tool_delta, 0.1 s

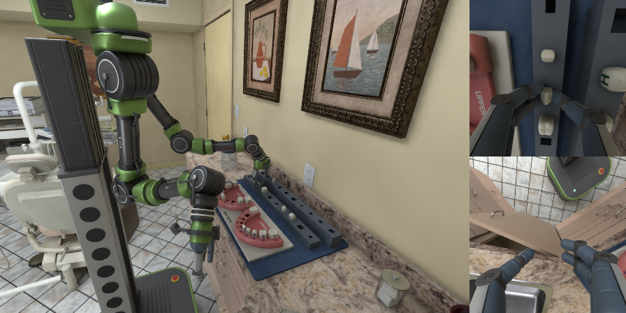R -79 503 446, 0 100 0, 12 0 99, 41, tips 0 -29 146, 12 28 146, -12 28 147. L 141 578 1053, -7 100 -2, 94 7 32, 11, tips 0 14 146, 12 -14 147, -12 -14 147. Base. Camera 634, 0 37 93, 100 -1 0

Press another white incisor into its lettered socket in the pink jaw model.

R500500500t500500500i500500500m500500499 L500501500500500500489t500488495i500508497m500508497 B500500500
